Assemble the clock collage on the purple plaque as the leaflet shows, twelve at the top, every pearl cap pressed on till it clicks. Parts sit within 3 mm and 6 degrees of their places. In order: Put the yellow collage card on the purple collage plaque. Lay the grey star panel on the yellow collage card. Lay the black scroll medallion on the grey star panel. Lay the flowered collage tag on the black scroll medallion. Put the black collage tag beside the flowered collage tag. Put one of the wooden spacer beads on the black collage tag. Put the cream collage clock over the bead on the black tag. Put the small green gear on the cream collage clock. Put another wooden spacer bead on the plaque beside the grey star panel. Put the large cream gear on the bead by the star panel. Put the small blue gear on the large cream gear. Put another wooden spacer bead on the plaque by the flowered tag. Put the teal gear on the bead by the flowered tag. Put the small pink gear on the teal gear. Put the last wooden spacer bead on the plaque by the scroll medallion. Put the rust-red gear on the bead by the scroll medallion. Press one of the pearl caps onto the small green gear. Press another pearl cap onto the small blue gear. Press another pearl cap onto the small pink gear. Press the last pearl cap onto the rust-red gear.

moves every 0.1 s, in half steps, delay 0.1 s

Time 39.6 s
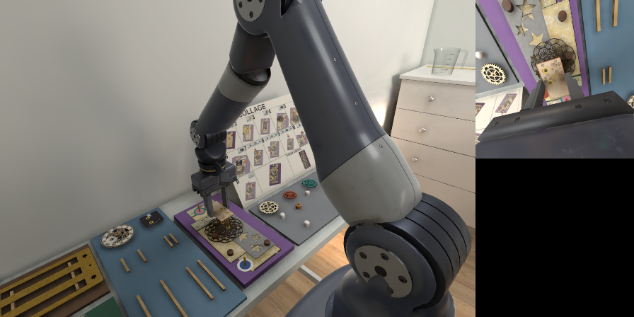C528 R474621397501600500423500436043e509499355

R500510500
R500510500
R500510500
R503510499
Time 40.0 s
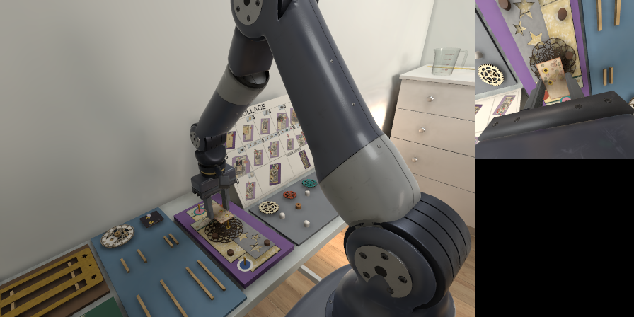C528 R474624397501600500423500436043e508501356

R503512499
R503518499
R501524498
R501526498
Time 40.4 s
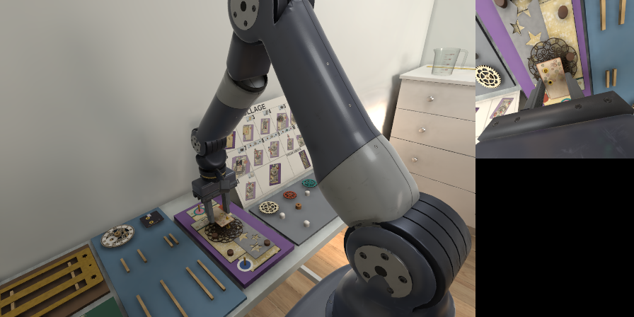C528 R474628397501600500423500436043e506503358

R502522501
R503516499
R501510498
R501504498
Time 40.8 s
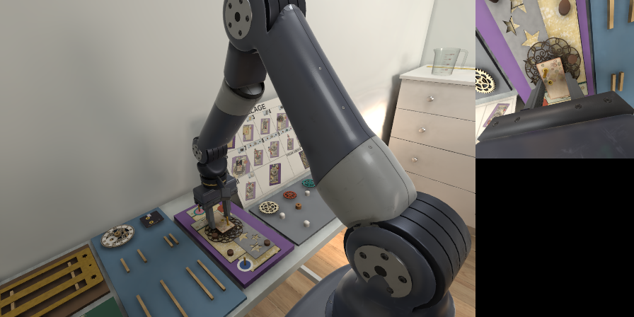C528 R474632397501600500423500436043e504505360

hold
hold
R502500501500500500525
hold
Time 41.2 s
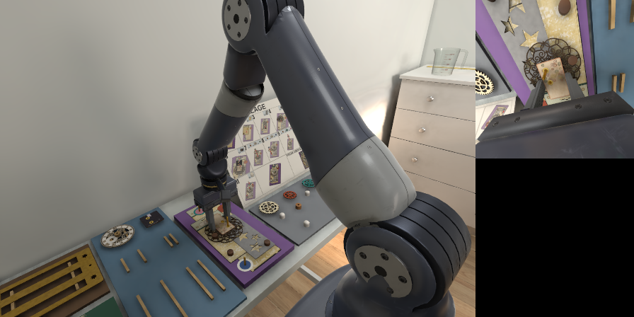C528 R474633397501600500423500436044e504505360

hold
R501498498
hold
hold
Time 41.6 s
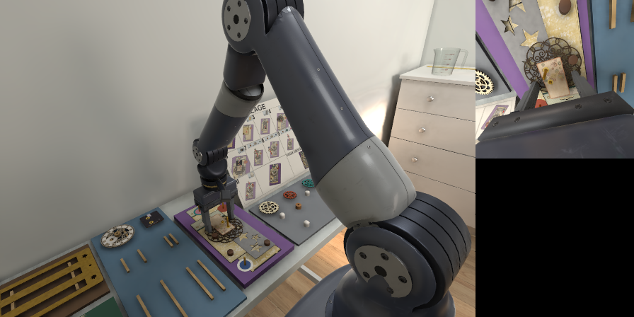C528 R474633397501600500423500436068e504505360

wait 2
R503496499
R500484500
R495472501
R474462506
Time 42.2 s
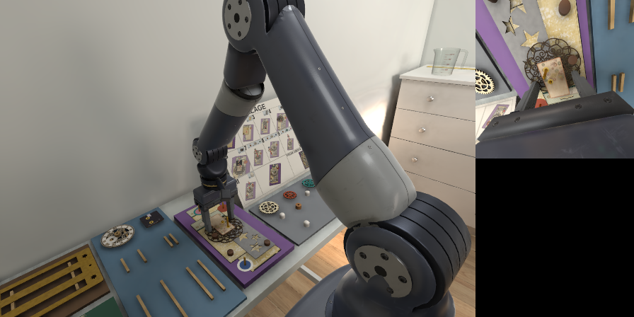C528 R474630397501600500423500436068e505504359

R450462511
R424476516
R406494520
R398500522
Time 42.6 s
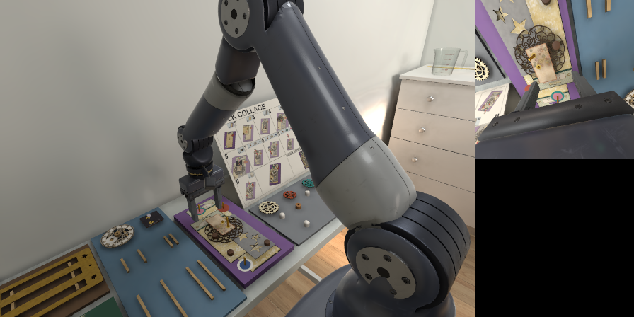C528 R458624401501600500423501436068e499507358

R399498523499500502500
R399498523
R399500520
R406502520
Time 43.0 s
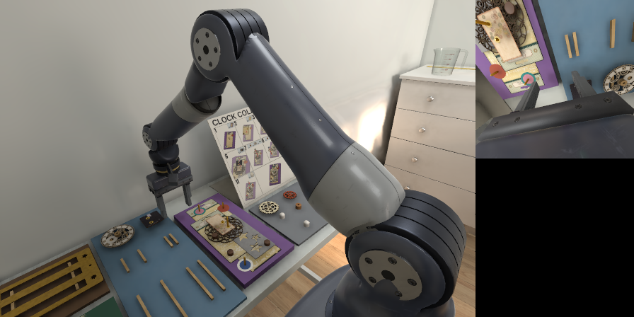C528 R438624406501600499423500436068e487519361

R417506520
R442514513
R471520506
R492512502
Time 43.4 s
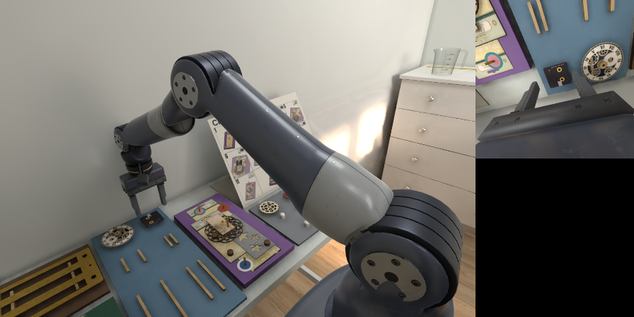C528 R421627409501600499423500436068e480531363

hold
R503498499
hold
hold
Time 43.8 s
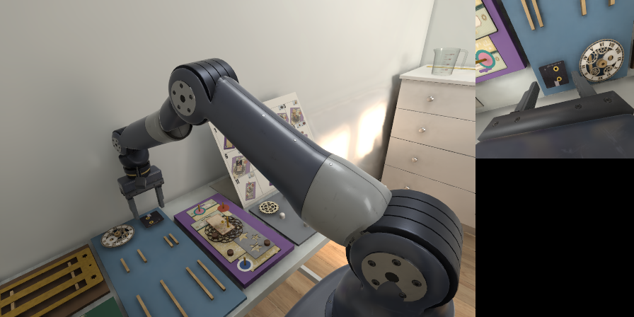C528 R421628409500600499423500436068e480531363

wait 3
R502508501
R502518501
R502524501
R502526501
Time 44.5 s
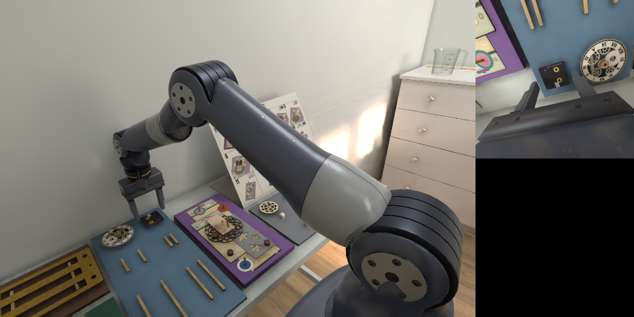C528 R421631409501600499423500436068e479533364

R503522499
R503512499
R503504499
hold
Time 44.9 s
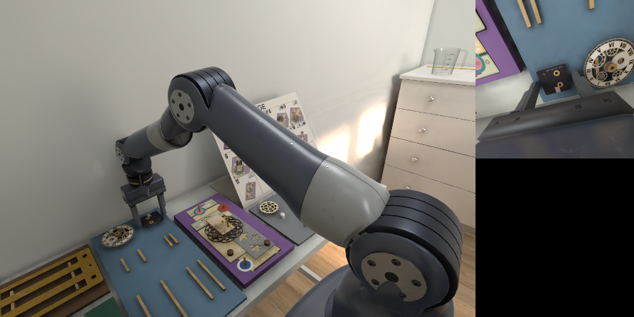C528 R421635410500600499423500436068e478535365

hold
R501498498500500500460
R501498498500500500460
R503498499500500500460
